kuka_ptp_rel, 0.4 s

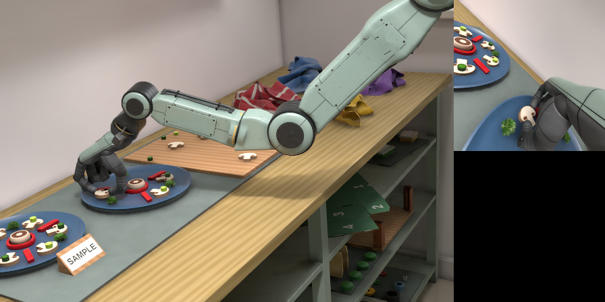R joints -19 39 69 -5 -71 8, 791 240 21, 2 0 -100, 98 19 2, 19, tips 23 30 129, 23 82 130, 8 53 82, -14 50 72. Torso joints 603. Base. Camera -275 1278 627, 53 -78 -34, -84 -53 -10

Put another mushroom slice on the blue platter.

PTP_REL {A1 0.02, A2 -0.27, A3 -0.29, A4 0.02, A5 0.89, A6 -0.02}
GRIP(15.7)
